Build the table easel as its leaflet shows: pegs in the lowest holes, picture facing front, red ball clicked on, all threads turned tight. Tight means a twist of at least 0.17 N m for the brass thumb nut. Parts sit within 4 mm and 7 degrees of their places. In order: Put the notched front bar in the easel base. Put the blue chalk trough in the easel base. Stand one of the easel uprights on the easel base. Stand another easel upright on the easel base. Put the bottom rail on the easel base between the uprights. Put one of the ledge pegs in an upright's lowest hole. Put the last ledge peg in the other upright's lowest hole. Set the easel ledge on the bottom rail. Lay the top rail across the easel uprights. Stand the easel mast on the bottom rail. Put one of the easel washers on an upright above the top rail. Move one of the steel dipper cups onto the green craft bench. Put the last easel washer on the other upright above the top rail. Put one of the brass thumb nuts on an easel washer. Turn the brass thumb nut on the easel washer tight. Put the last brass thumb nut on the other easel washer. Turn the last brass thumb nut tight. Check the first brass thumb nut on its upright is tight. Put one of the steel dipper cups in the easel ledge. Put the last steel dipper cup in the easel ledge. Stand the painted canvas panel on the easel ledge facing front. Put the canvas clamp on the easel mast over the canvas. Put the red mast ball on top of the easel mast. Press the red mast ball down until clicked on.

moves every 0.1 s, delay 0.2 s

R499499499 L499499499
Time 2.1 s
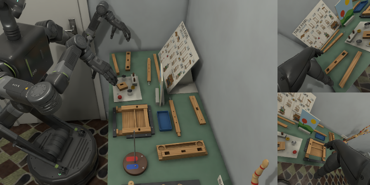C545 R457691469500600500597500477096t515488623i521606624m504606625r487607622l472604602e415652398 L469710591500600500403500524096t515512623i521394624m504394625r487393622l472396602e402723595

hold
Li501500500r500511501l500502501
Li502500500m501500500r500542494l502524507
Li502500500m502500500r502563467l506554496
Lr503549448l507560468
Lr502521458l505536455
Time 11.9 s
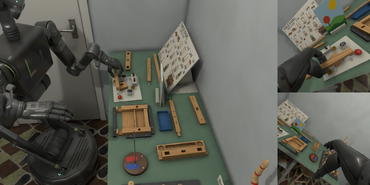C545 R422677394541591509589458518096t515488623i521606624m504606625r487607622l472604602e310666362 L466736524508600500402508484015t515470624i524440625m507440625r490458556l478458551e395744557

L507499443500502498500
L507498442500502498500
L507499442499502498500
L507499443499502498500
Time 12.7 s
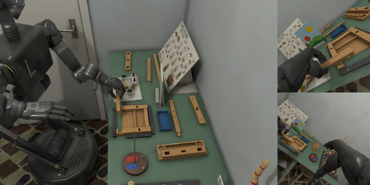C545 R422677394541591509589458518096t515488623i521606624m504606625r487607622l472604602e310666362 L471735479513599499401513489015t515470624i524440625m507440625r490458556l478458551e410737532

L506501448500502498500e530469477
L505508462e521477485
L503515478e512487494
L501514492e505495500
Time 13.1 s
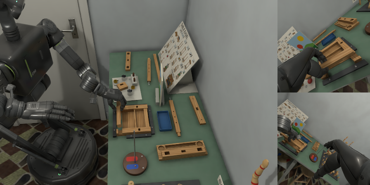C545 R422677394541591509589458518096t515488623i521606624m504606625r487607622l472604602e310666362 L474735456516599500402516491015t515470624i524440625m507440625r490458556l478458551e422726523

hold
L500500501
hold
hold
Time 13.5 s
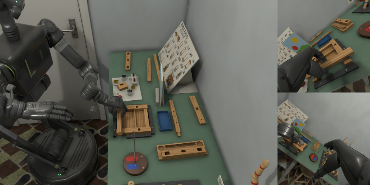C545 R422677394541591509589458518096t515488623i521606624m504606625r487607622l472604602e310666362 L474740450517599499402517491015t515470624i524440625m507440625r490458556l478458551e425723522

hold
hold
L499499502
hold
hold
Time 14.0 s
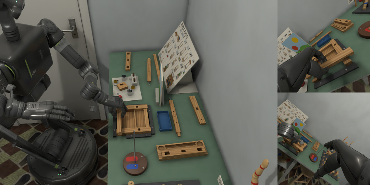C545 R422677394541591509589458518096t515488623i521606624m504606625r487607622l472604602e310666362 L474740450517599499402516492015t515470624i524440625m507440625r490458556l478458551e425723522

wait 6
L501500501500499500500
L502501501e504496500
L501504501500499500500e506495502
L501506502e506495504
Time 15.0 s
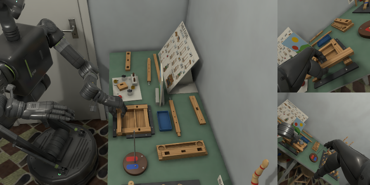C545 R422677394541591509589458518096t515488623i521606624m504606625r487607622l472604602e310666362 L474740451517599499402516491015t515470624i524440625m507440625r490458556l478458551e425723522

L499505501e505496503
Le505495502
L498500501
L498499501500500501500e506494501
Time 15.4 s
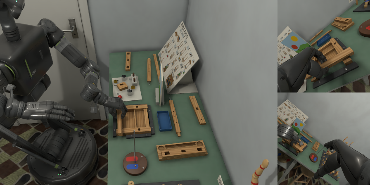C545 R422677394541591509589458518096t515488623i521606624m504606625r487607622l472604602e310666362 L474742451517599499402516490015t515470624i524440625m507440625r490458556l478458551e427721524

L499500501500500504500e508493501
L502500501499500507500e508491500
L503502501499500509500e507492499
L504502501499500509500
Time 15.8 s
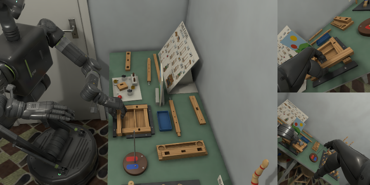C545 R422677394541591509589458518096t515488623i521606624m504606625r487607622l472604602e310666362 L474743451514599499401513490015t515470624i524440625m507440625r490458556l478458551e430719525

L504503501499500508500e505494498
L503504501499500507500
L502505501500500505500
L501506502
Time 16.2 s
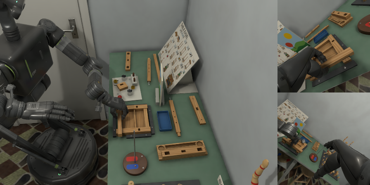C545 R422677394541591509589458518096t515488623i521606624m504606625r487607622l472604602e310666362 L475744450502600498400502490015t515470624i524440625m507440625r490458556l478458551e432717524

L501503502
hold
L500500504
L500500504
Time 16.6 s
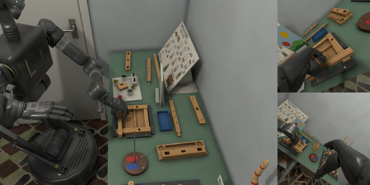C545 R422677394541591509589458518096t515488623i521606624m504606625r487607622l472604602e310666362 L475746451499600498400498490015t515470624i524441625m507440625r490458556l478458551e432717524

L500500504
L500500503
L500500501
L500501500
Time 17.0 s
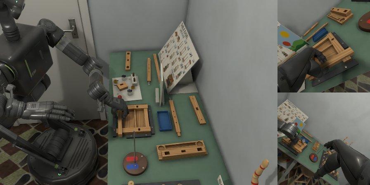C545 R422677394541591509589458518096t515488623i521606624m504606625r487607622l472604602e310666362 L475746452499600498400499490015t515470624i524441625m507440625r490458556l478458551e432717525

L500504499
L500506500
R501499501 L500508500
L500510500
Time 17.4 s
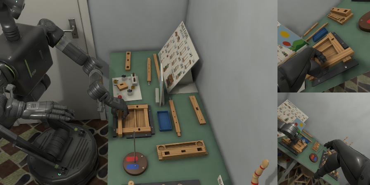C545 R422677394541591509589458518096t515488623i521606624m504606625r487607622l472604602e310666362 L475746452499600498400499490014t515470624i523441625m507440624r490458556l478458551e432717525

hold
hold
hold
hold
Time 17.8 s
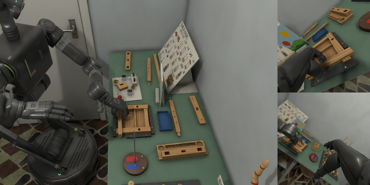C545 R422677394541591509589458518096t515488623i521606624m504606625r487607622l472604602e311666362 L475747452500600498400499490014t514470624i523441625m507440624r490458556l478458551e431717525

hold
hold
Lm499508498r500499500
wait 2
L500504501
L500500501500500500500
L500497501
L500493501
L500490501
L500488500
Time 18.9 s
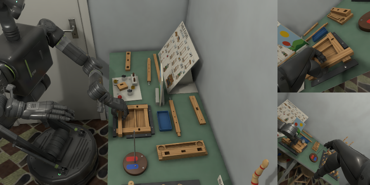C545 R422677394541591509589458518096t515488623i521606624m504606625r487607622l472604602e311666362 L475747452499600498400499490015t514470624i523441625m506440625r490457556l478458551e431717525

L500488500
L500489501
L500493501t504479493m499510495
hold
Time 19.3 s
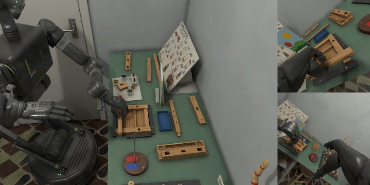C545 R422677394541591509589458518096t515488623i521606624m504606625r487607622l472604602e311666362 L475743451500600498400499490015t514470624i523441625m506440626r490457556l478458551e432716524

hold
hold
Lm500508496
L500499501
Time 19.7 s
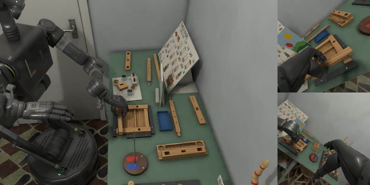C545 R423677394541591509589458518096t515488623i521606624m504606625r487607622l472604602e311666362 L475741451499600498400499490015t515470624i523440625m506440625r490457556l478458551e433716524

hold
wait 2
L499499501500501495500
L498499500500502490500
L497499500500503487500
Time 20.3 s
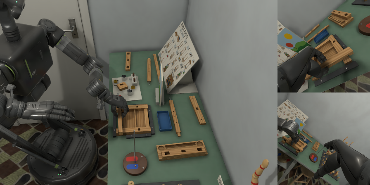C545 R423677394541591509589458518096t515488623i521606624m504606625r487607622l472604602e311666362 L475741451499600498400499490015t515470624i523440625m506440625r490457556l478458551e433716524

L498499500500502488500
L498499501500501492500
hold
hold
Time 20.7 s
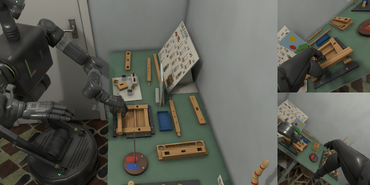C545 R422677394541591509589458518096t515488623i521606624m504606625r487607622l472604602e311666362 L475741451514599498401514493015t515470624i523440625m506440625r490457556l478458551e432717527

hold
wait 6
L500500500500500501500
L500503500e501498501
L500505501
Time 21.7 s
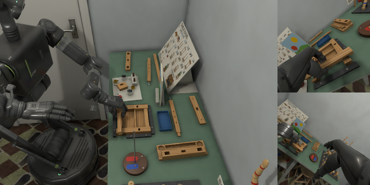C545 R423677394541591509589458518096t515488623i521606624m504606625r487607622l472604602e311666362 L475741451517599498402517493015t515470624i523440625m506440625r490457556l478458551e432718527

L500504501
L499502501
L498500501
L497499501
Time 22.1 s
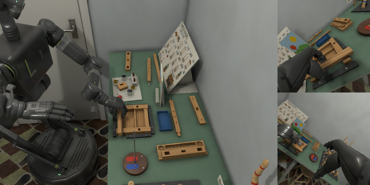C545 R423677394541591509589458518096t515488623i521606624m504606625r487607622l472604602e311666362 L475743451516599498402516493015t515470624i523440625m506440625r490457556l478458551e432717527

L499500501499500503500
L502501501499500507500
L503502501499500509500
L504502501499500509500
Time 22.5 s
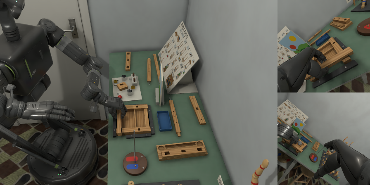C545 R422677394541591509589458518096t515488623i521606624m504606625r487607622l472604602e311666362 L474743451514599497401514493015t515470624i523440625m506440625r490457556l478458551e432718527

L504503501499500508500
L503504501499501508500
L502505501
L501505501500500502500t502479493
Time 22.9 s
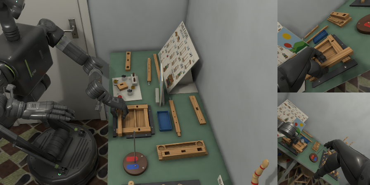C545 R422677394541591509589458518096t515488623i521606624m504606625r487607622l472604602e311666362 L475745451502600496400502493015t515470624i523440625m506440625r490457556l478458551e432717526

L500503502
L500501503
L500500503
L500500503
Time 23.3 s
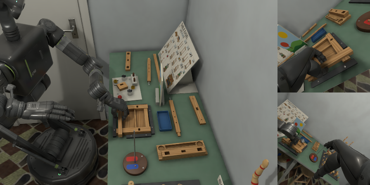C545 R423677394541591509589458518096t515488623i521606624m504606625r487607622l472604602e311666362 L475747451499600496400498494015t515470624i523440625m506440625r490457556l478458551e432717526

L500500504
hold
L500500502
L500501501
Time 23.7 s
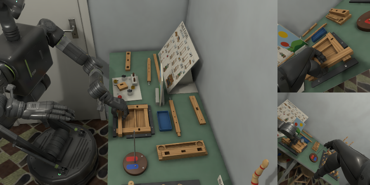C545 R422677394541591509589458518096t515488623i521606624m504606625r487607622l472604602e311666362 L475747452499600496400499494015t515470624i523440625m506440625r490457556l478458551e432718527

L500502500
L500504500
L500505501
L500505501
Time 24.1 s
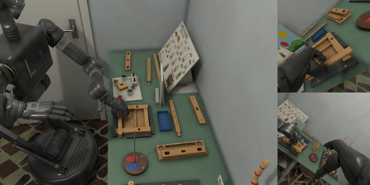C545 R422677394541591509589458518096t515488623i521606624m504606625r487607622l472604602e311666362 L475748452499600496400499493015t515470624i523441625m506440625r490457556l478458551e431718527

L501503501
hold
hold
L500499501
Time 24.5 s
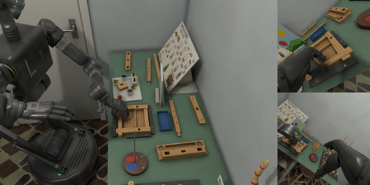C545 R423677394541591509589458518096t515488623i521606624m504606625r487607622l472604602e311666362 L475750452499600497400499493015t515470624i523441625m506440625r490457556l478458551e431719527

hold
Lt501489497i499506498m500504498
Lt500501500i500501500m500501500
Li500499500m500499500
Lt500501500i500498500m500498500
Lt500501500i500498500m500498500
Lt500502500i500497500m500497500
Lt500506500i500493500m500493500r500502503l501502502
Lt500506500r500503504l501503503
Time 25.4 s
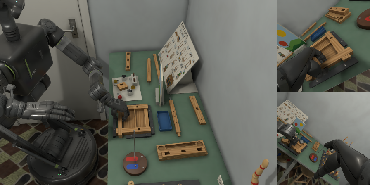C545 R423677394541591509589458518096t515488623i521606624m504606625r487607622l472604602e311666362 L475750452499600496400499493019t515472624i524438625m506438625r490457556l478458551e431719527

Lt500507500r500502506l500501504
Ll500501503
Lt500507501i500499500
Lr500500502l500500502
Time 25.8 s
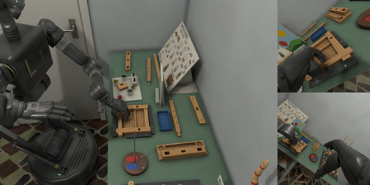C545 R423677394541591509589458518096t515488623i521606624m504606625r487607622l472604602e311666362 L475750452499600496400499493028t515474624i524432625m506431625r490460560l478461554e431719527

L499493501t500507501r500500502l501500502
L499480501t500507501r500500502
L504470500500501500500t500501500i500501500r500500502l501500502
L514467500500503500500t501489498i500504499m500503499r500500501l500500501e514481496
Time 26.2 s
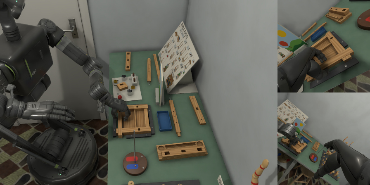C545 R423677394541591509589458518096t515488623i521606624m504606625r487607622l472604602e311666362 L475748452499600496400498493033t515479624i524431625m506431625r490460564l479461557e431718527

L524475498501505500500t500496500i500502500m500502500r500500501l500500502
L532487497501507499500t500495500i500504500m500504500l500500501
L528496497501506499500m500504501
L516499499i500504500m500504500
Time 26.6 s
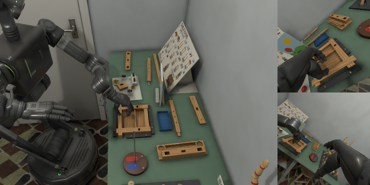C545 R422677394541591509589458518096t515488623i521606624m504606625r487607622l472604602e310666362 L481737451499600497400499498026t515474624i524433625m506433625r490460566l479461559e435712526

Lt500497500i500503500m500503500
Lm500502500
Lt500497500
Li500502500m500502500
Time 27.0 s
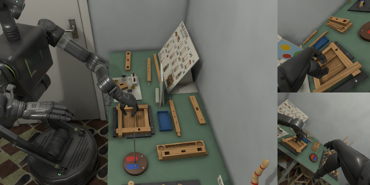C545 R423677394541591509589458518096t515488623i521606624m504606625r487607622l472604602e311666362 L487737451499600498400499502018t515471624i524438625m506438625r490460566l479461560e437709525

Lt500490498i499506499m500505498r500500498l500499498
Lt499500500i500501500m500501500r500500501l501500500 B502497503
Lt500494498i500503499m500502499r500500499l500500499 B506489511
Lt500503501i501497501m500497501r500500501l500500501 B513477523
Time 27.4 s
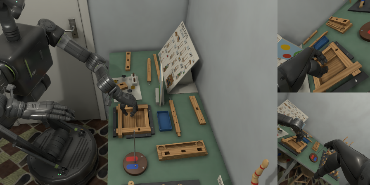C545 R423677394541591509589458518096t515488623i521606624m504606625r487607622l472604602e311666362 L487737451499600498400500502008t515465623i523442625m506441624r490460565l478461559e437709525

B520466534
B526457543
Li500499500 B530451549
B531449551
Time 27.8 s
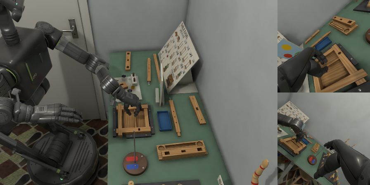C545 R433676388541591511587458525096t515488623i521606624m504606625r487607622l472604602e321666350 L493737450500600497400500494012t515467624i524439626m506439625r490460566l478461559e438709520

B531450550
B528454546
B524461540
B517471530
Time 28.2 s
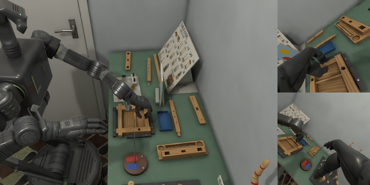C545 R457677377538591518583458537096t515488623i521606624m504606625r487607622l472604602e352666324 L507737447500600498402500479013t515467624i524439625m506439625r490460566l478461559e441709509

B511482519
B504493507
hold
hold
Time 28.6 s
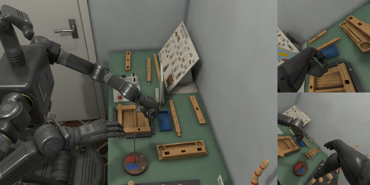C545 R471677373536591521579458544096t515488623i521606624m504606625r487607622l472604602e373666309 L515737447500600498404499472013t515467624i524439625m506439625r490460566l478461559e444709504

hold
hold
hold
hold
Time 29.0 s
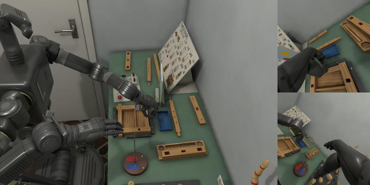C545 R470676374537591520579458544096t515488623i521606624m504606625r487607622l472604602e373666309 L514737448500600498404500472013t515467624i524439625m506439625r490460566l478461559e444709503

hold
R499498502 L501499502
L514499503500503500500
L529499504500507500500
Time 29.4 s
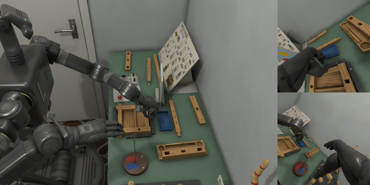C545 R470677374537591521580458544096t515488623i521606624m504606625r487607622l472604602e373666309 L514737447500600498404500472013t515467624i524439625m506439625r490460566l478461559e444709503

L543499506501510500500e514474495
L550500507501512500500e518463494
L551502508501512499500e517459489
L545507508501510499500e513464482
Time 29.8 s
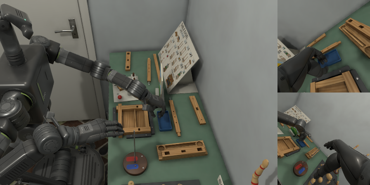C545 R470677373537591521579458544096t515488623i521606624m504606625r487607622l472604602e373666309 L527737449499600499402499481013t515467624i524439625m506439625r490460566l478461559e447704502

L529514506500506499500e507478484
L512519504e502492491
L502514502
L500506501
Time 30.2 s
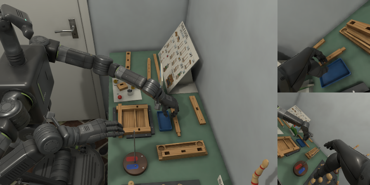C545 R470677373537591521580458544096t515488623i521606624m504606625r487607622l472604602e373666309 L541742451499600500400499492013t515467624i524439625m506439625r490460566l478461559e452691496

L499501501500500499500
hold
hold
hold
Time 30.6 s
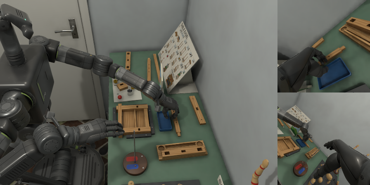C545 R470677374537591521579458544096t515488623i521606624m504606625r487607622l472604602e373666309 L542744451500600500400500493013t515467624i524439625m506439625r490460566l478461559e452691495

R499499501 L499505500
L500510499e500497494
L499512499e501496494
L500508500t500498500i500503500m500502500e501496496
L500505501i500502500m500501500e500498497
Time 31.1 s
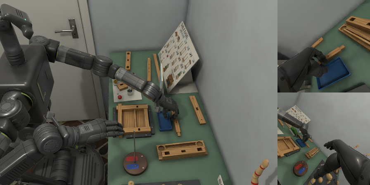C545 R470677374537591521579458544096t515488623i521606624m504606625r487607622l472604602e373666309 L542747451500600500400500493013t515467624i524439625m506439625r490460566l478461559e452691495

L501501501t500492498i499504499m500504499r500500498l501500498e501497496
L501498501t500497500i500503500m500504500r500499500l501500500e501495496
L501499501t500498500i500502500m500501500r500499500e501496496
Lt501494498i499504498m500503498r500500498l500500499
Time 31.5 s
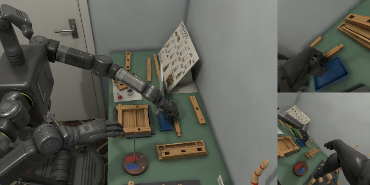C545 R470677373537591521580458544096t515488623i521606624m504606625r487607622l472604602e373666309 L542749451500600500400500493008t515464624i524442625m506441625r490460566l479461559e452690494

Lt500501501i500501500m500501500r500501501l500500501
Lt500499500i500501500m500501500r500500501l500500501
L499498501t500494498i500504499m500503499r500500499l500500499
Lt501486494i499508497m500507497r500500497
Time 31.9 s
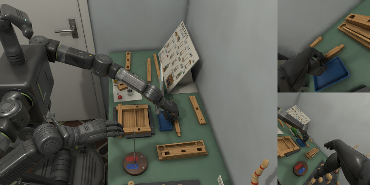C545 R470677373537591521580458544096t515488623i521606624m504606625r487607622l472604602e373666309 L543750451500600500400500493002t515461623i523444625m506444624r490460565l479461559e453689493

L499496501t501486495r500500497l501500497
L499492501r500500497
L499484501r500500497l501499498
L499477501i498507498r500500497l500500498
